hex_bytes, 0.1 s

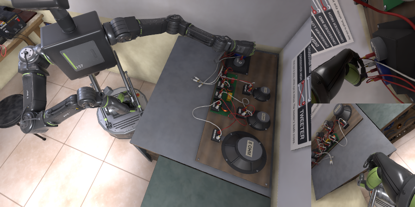R -162 634 368, 46 48 74, 42 62 -67, 11, tips 18 28 107, 18 65 107, 7 44 74, -10 40 66, -22 39 59. L 490 701 712, 67 39 64, -70 4 71, 0, tips 18 -38 105, 19 -53 106, 6 -43 72, -10 -41 64, -22 -39 58. Base. Camera 807, -8 88 46, 100 9 0

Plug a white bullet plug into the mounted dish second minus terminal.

800800800800800800E25800800800800800800800800800800800800800800800800800800800800800FE67EC84383C7F07D283C7FA7FE834800803830803801831800800800
